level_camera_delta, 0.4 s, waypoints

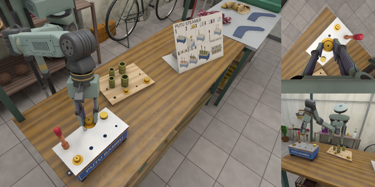R -139 512 337, 2 96 -28, -100 0 -7, 30. Base. Camera 781, 5 75 66, 100 -7 0

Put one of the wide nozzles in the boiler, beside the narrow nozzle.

R495582466499509500494 B500500500
